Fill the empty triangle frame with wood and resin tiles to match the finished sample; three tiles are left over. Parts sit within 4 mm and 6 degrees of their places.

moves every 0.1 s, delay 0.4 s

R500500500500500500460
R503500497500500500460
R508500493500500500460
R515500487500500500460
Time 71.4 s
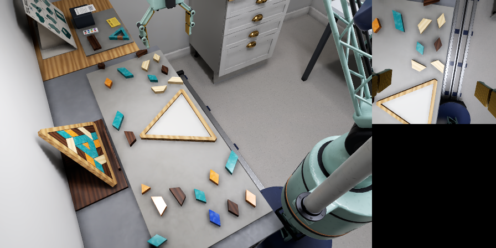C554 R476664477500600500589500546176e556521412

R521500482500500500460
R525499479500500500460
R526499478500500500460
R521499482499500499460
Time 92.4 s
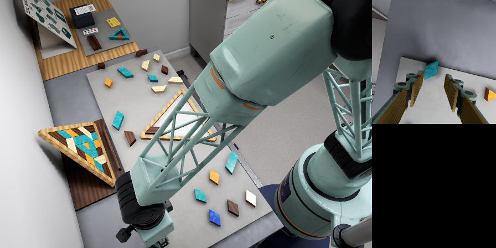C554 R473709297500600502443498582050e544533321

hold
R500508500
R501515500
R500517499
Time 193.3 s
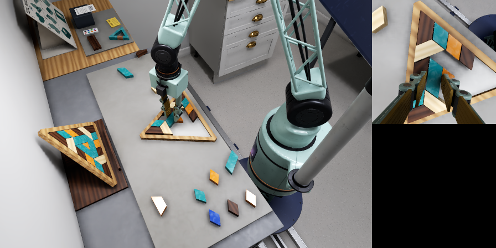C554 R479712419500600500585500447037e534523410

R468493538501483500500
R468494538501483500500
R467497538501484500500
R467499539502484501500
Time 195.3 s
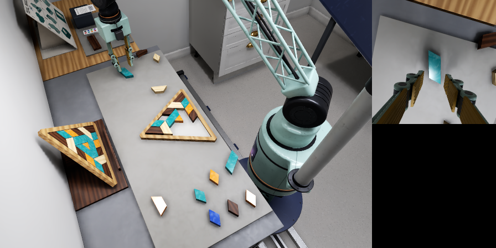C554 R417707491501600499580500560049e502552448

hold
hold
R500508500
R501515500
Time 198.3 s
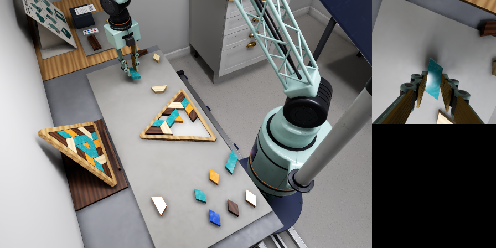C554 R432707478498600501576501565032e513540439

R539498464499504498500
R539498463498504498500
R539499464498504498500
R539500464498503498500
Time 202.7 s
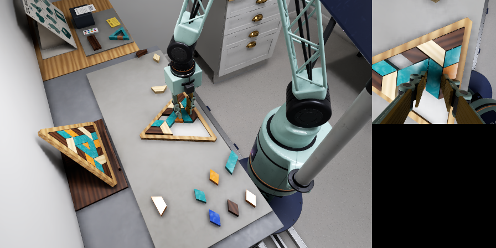C554 R492715423500600500589500546036e538521412

R476490543498511499500
R474494548499511498500
R474496548499511498500
R473497549499511499500
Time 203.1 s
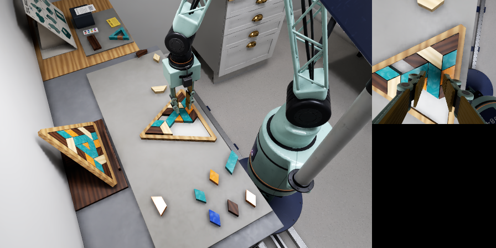C554 R490708428500600499592501540048e543519414

R474497549500511499500
R474499548500512499500
R473500548500512499500
R473500549500511499500
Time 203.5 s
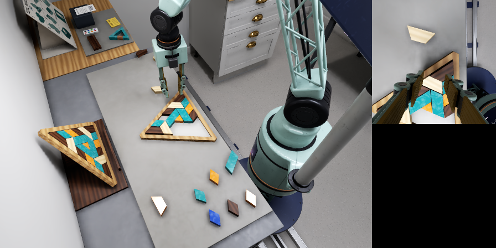C554 R477704449502600493598500522049e537524428

R473500549501511499500
R474502548501511499500
R474502547500511499500
R474503548500511498500
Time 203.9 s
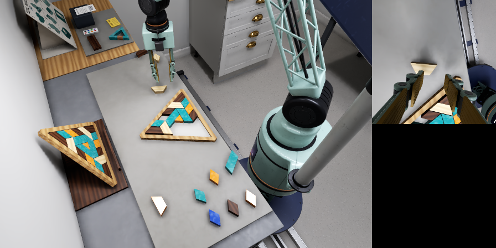C554 R466703470503599490600497505049e529531441

R474503548500511498500
R473504548500511499500
R474504548500511499500
R474505548500511499500
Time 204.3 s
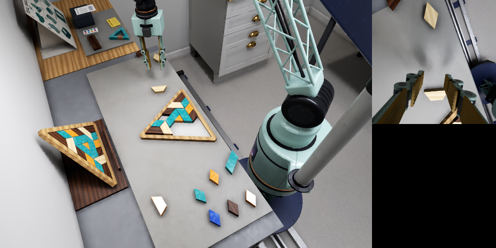C554 R456703488504599488599494491049e523538450

R473506548500511499500
R473507548501511499500
R474509546501511498500
R478511539500511498500
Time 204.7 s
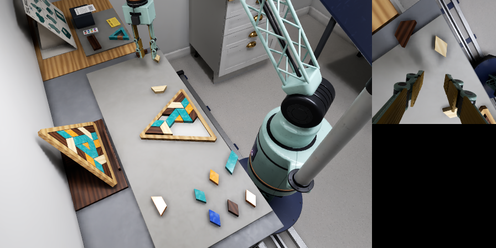C554 R443704511506598484596489473049e512553468

R483512530500511499500
R491511516501509499500
R495510505501506500500
R498507500501503500500
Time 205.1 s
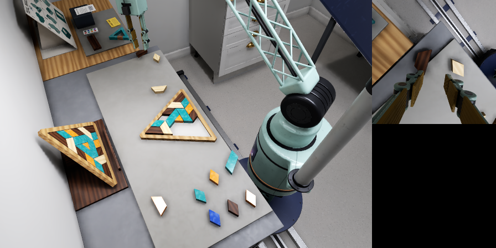C554 R432707531508598481589485457049e504570481

hold
hold
hold
hold
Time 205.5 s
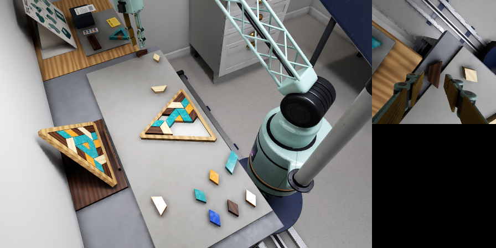C554 R429711537508597479583482448049e501576485

R501506498499500501500
R503511496497500501500
R503513496497500501500
R501510497
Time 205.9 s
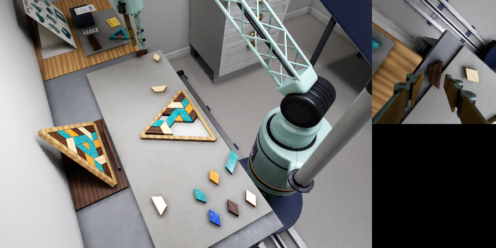C554 R429711537508598480583482447049e502576485

R501507498
hold
R500502500
hold
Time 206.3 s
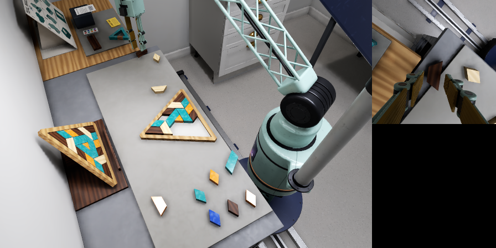C554 R429715535507597477583482448049e501577486

R500501500500500500473
hold
hold
hold
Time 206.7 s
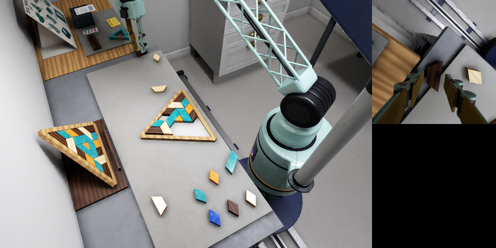C554 R429717535507597477583482448049e501578486

hold
hold
hold
hold
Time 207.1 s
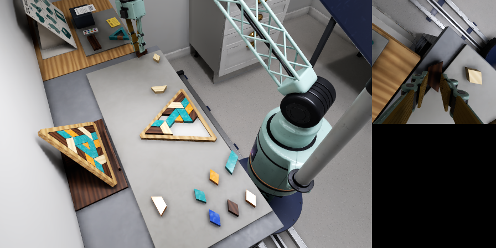C554 R430717535507597477583482448023e501578486

R500500500500500500527
hold
hold
hold
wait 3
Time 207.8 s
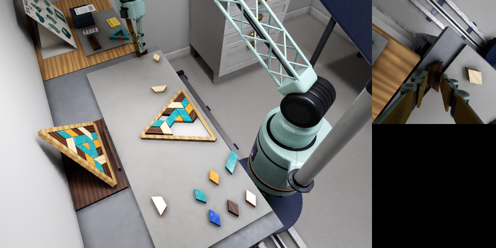C554 R430717535507597477583482448038e501578486

hold
R500494501
R499487503
R499479505
R499477506
R499485503
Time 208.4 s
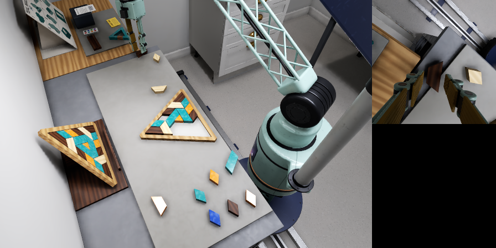C554 R430717535507597477583482448049e501578486

R499496501
hold
hold
hold
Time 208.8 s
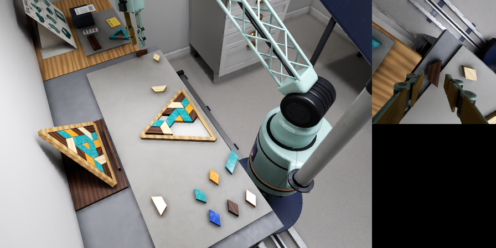C554 R429708537506597477583482448049e503575485

hold
R501509498499500501500
R502518496498500501500
R502520496
R501515496499501500500
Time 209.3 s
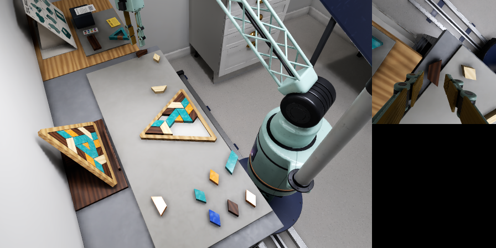C554 R429708537507597477583482448049e503575486

R501510497
R500507499
hold
hold
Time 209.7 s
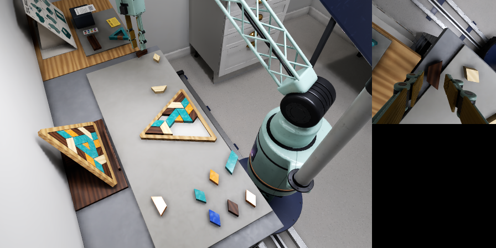C554 R429714536506597475583481448049e502577487

R500500500500500500473
hold
hold
hold
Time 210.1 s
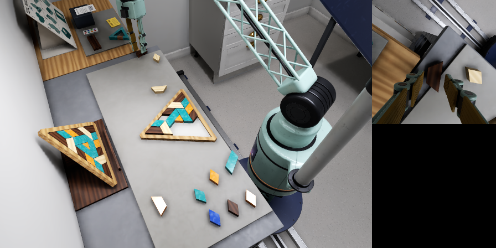C554 R430717535506596474583481448049e502578487

hold
hold
hold
hold
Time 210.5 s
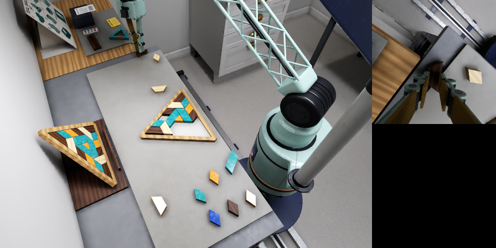C554 R430717535506596474583481448022e502578487

R500500500500500500527
hold
hold
hold
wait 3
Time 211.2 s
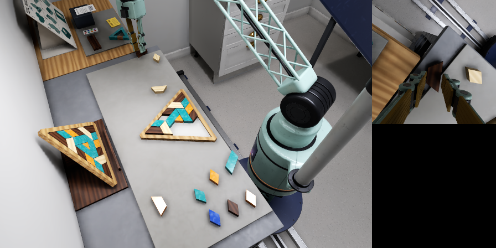C554 R430717535506596474583481448049e502578487

hold
R500494502
R500487503
R499479505
R499478506
R499486504
hold
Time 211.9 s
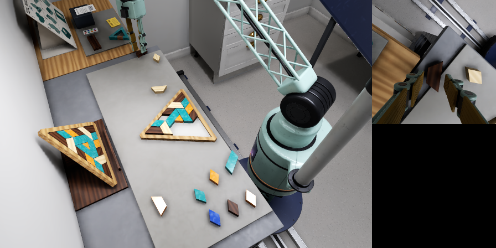C554 R430716535506596474583481448049e502578487

R500502499
hold
hold
hold
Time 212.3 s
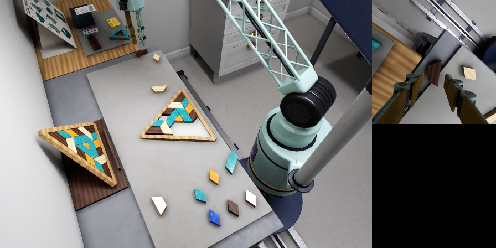C554 R429708537505597475583482447049e503576487

R500509498498500500500
R501517496497500501500
R501521496
R501515496499500500500
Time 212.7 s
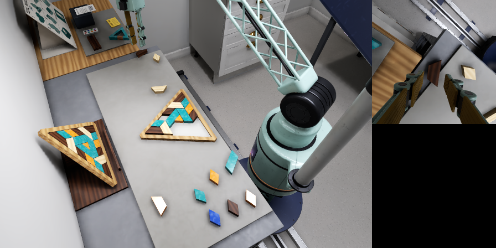C554 R429709537506596474583481448049e503576487

R500510497
R500505499
R500501500
hold
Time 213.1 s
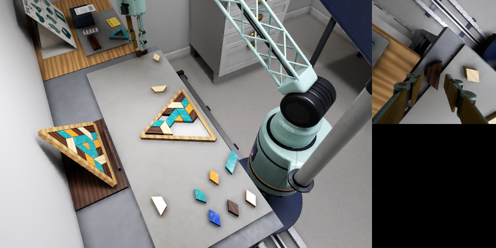C554 R430716535505596471583480448049e502580489

R500500500500500500473
hold
hold
hold
hold
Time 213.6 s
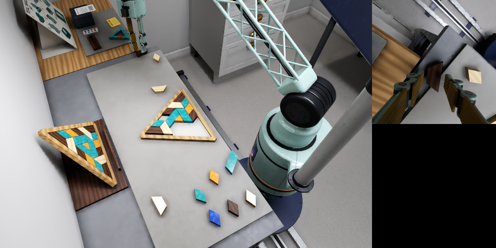C554 R430717535505596471583480448049e502580489

hold
hold
hold
R500500500500500500527
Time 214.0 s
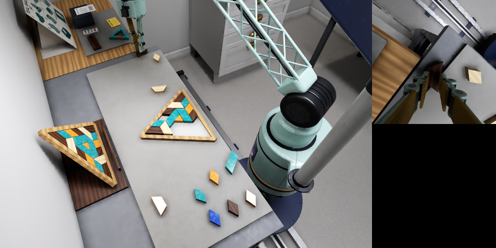C554 R430717535505596471583480448023e502580489

hold
hold
hold
hold
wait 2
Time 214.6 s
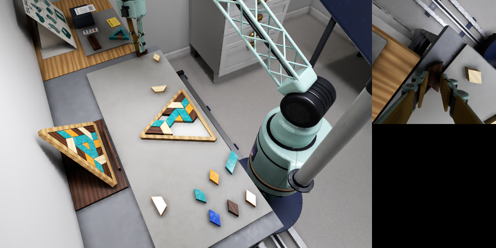C554 R430717535505596471583480448043e502580489

hold
R500494501
R500487503
R499479506
R499477508
R500486505499500500500
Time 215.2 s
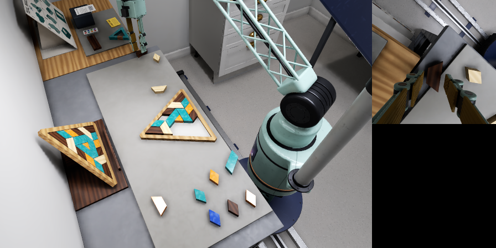C554 R430717535506596471583480448049e502580489

R500497501
hold
hold
hold
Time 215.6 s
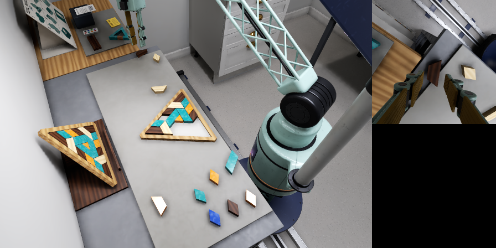C554 R429708538505596472583480448049e504578489

hold
R501509498499500501500
R501518496498500502500
R501520495
R501514496
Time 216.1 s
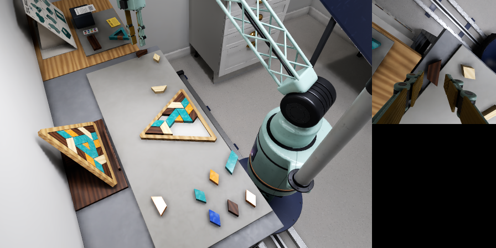C554 R429709538505596471583480448049e503578489

R501508497
R500506498
hold
hold
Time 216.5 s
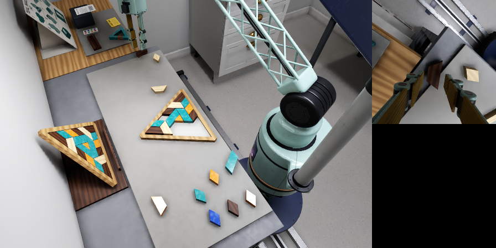C554 R430715536504595469583480449049e503580490

hold
R500500500500500500473
hold
hold
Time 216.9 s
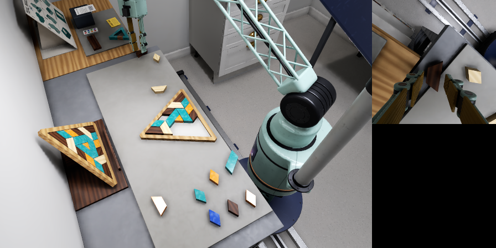C554 R430717535504595469583480449049e502580490

hold
hold
hold
hold
hold
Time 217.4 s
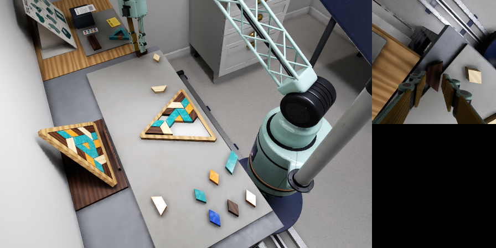C554 R430717535504595469583480449024e502580490

R500500500500500500527
hold
hold
hold
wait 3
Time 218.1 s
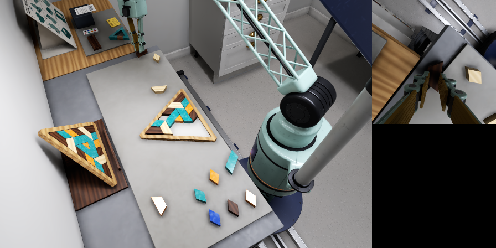C554 R430717535504595469583480449027e502580490

hold
R500494502
R500487505
R499479507
R499477508
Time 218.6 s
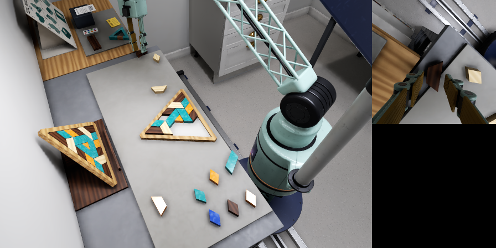C554 R430717535504595469583480449050e502580490

R500485505
hold
R500503499
hold
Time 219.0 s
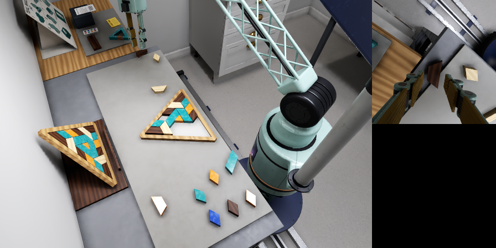C554 R430711537503595469584480449050e504579490

hold
hold
R501509498499500501500
R501518495
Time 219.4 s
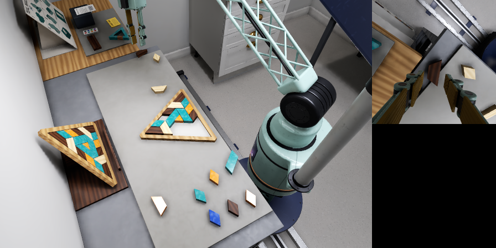C554 R430709538504595469583480449050e504579490

R501520494
R500514495499500501500
R501509497
R501506499500501500500
R500502499
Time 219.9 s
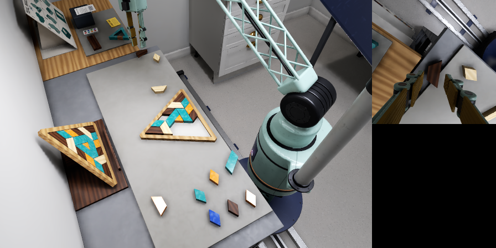C554 R430714537503595468584480449050e503580491

hold
hold
R500500500500500500473
hold
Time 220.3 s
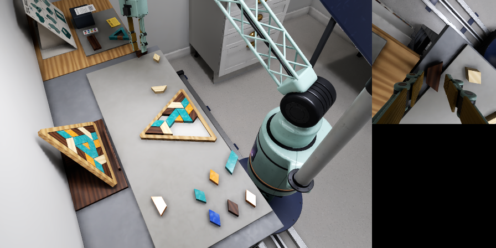C554 R430717536502594467584480449050e503581492

hold
hold
hold
hold
hold
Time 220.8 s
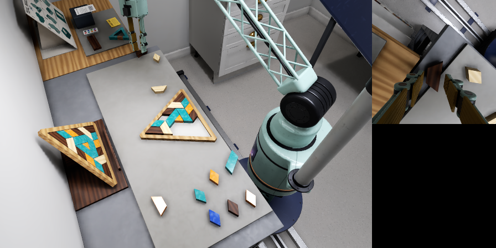C554 R430717535502595467583480448044e503581491

hold
R500500500500500500527
hold
hold
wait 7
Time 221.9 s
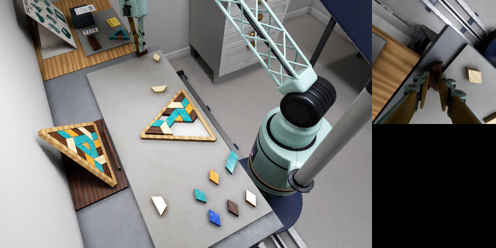C554 R430717535502595467583480448023e503581491

hold
hold
R500494502
R499487505
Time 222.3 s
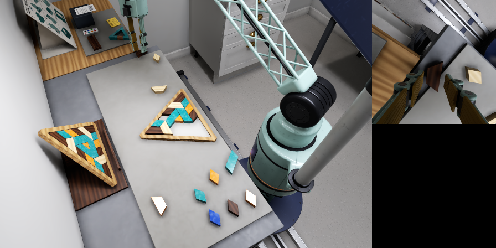C554 R430717535502595467583480448050e503581491

R499479507
R500477507
R500485505
hold
hold
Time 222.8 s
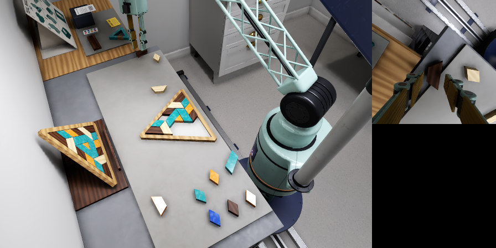C554 R430712537502595468583480448050e504580491

hold
hold
hold
R501509497499500501500
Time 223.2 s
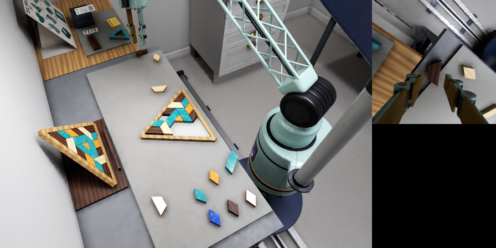C554 R430709539502595468583480448050e505579491

R501518494
R501520494499500501500
R500514495
R500509497
R500506498
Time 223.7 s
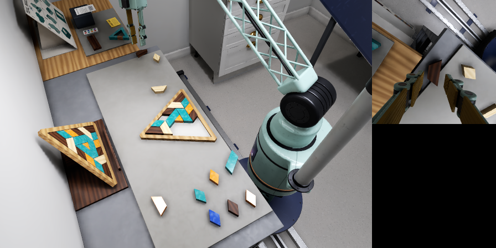C554 R430711538502594467583480449050e504580492

R500502499
hold
hold
R500500500500500500473
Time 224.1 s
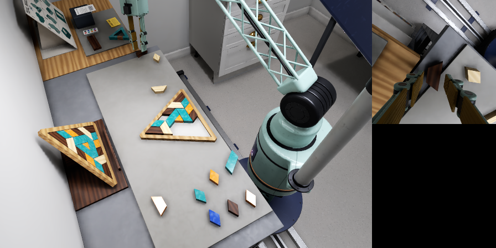C554 R430717536501594466584480449050e504581492

hold
hold
hold
hold
hold
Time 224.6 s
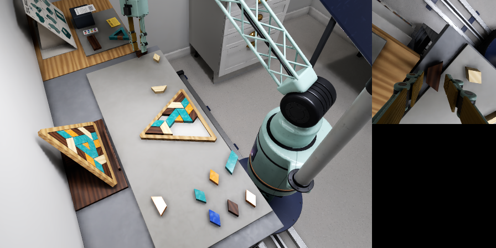C554 R430717536501594466584481449050e504581492

hold
hold
R500500500500500500527
hold
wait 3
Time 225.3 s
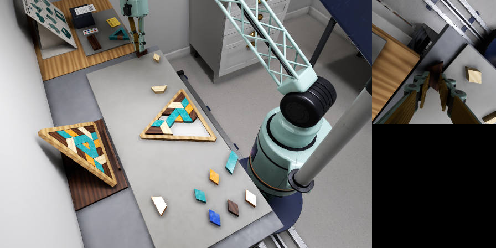C554 R430717536501594466584481449023e504581492

hold
hold
hold
R500502500503499498500
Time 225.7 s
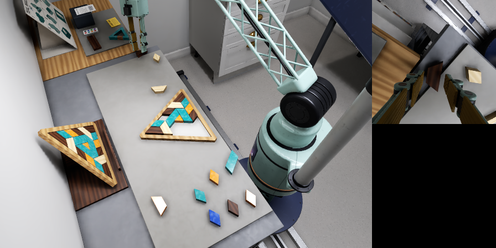C554 R430717536501594466584481449050e504581492

R500504499507499496500
R499505498509499495500
R500504499508499495500
R500504499505499497500
R501503499
hold
